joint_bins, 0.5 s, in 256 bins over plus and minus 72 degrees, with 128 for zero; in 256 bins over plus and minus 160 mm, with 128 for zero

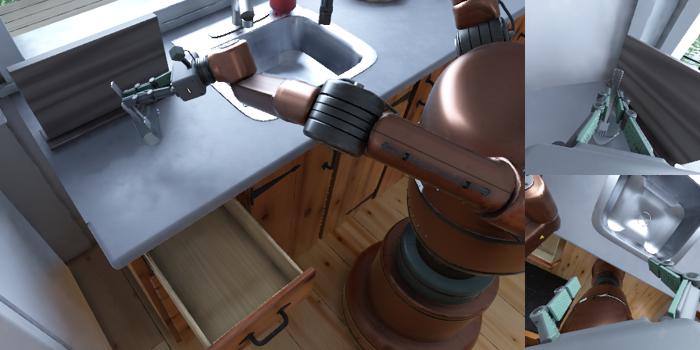R joints 155 71 -117 89 -45 101 -140, 479 -199 1221, 0 0 -100, 0 -100 0, 138. L joints 122 23 -118 74 49 -60 -66, 909 -28 1060, 92 16 -35, 18 -98 0, 13. Torso joints 271. Camera 520 662 1693, 7 -61 -79, -99 -11 0

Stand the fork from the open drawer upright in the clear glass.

128 128 128 128 128 128 128 255 128 128 128 128 128 128 128 59 128
